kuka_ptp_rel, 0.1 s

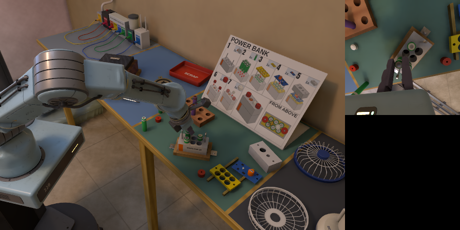R joints 18 51 54 104 -71 33 -167, 604 210 86, 30 32 -90, 73 -68 0, 17. Torso joints 500. Base. Camera 706 -486 725, -18 76 -63, 97 23 0

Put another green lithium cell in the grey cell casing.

PTP_REL {A1 -0.24, A2 0.17, A3 -0.51, A4 0.17, A5 -0.42, A6 -0.57, A7 0.66}
GRIP(14.0)
